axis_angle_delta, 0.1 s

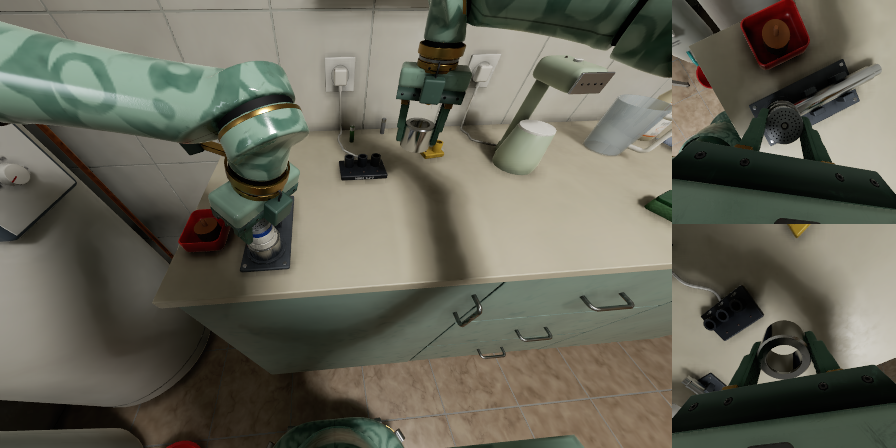R 624 -204 130, 0 0 -100, -32 -95 0, 57. L 448 106 72, 21 27 -94, 79 -62 0, 43. Base. Head -4 49. Camera 194 -6 358, 66 -5 -75, -7 -100 0

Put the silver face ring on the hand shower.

right position: 0.0 0.0 0.0; gripper: 4.8
left position: 0.0 0.0 -0.1; gripper: 6.0
